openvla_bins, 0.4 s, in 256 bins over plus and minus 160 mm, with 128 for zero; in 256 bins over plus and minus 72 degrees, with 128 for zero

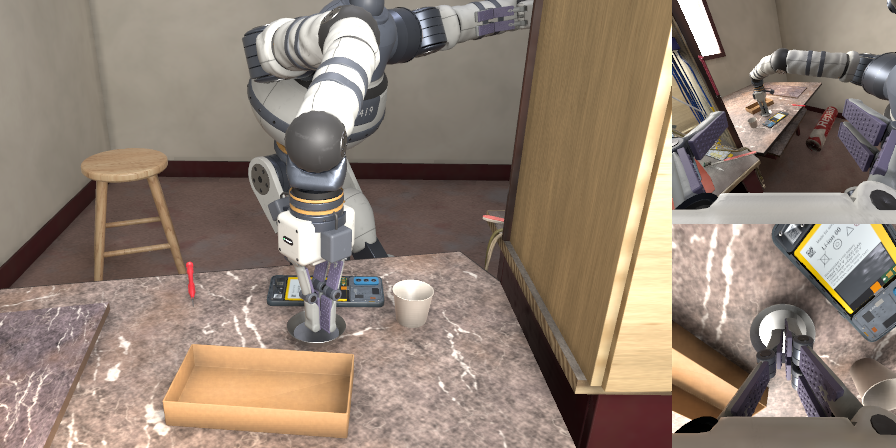R -24 117 788, -1 91 42, 76 -27 59, 1. L 311 -368 1129, -75 33 -57, -65 -18 74, 120. Camera 461, 1 -91 -42

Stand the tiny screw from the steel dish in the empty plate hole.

120 109 140 128 110 119 0 128 128 128 128 128 128 255
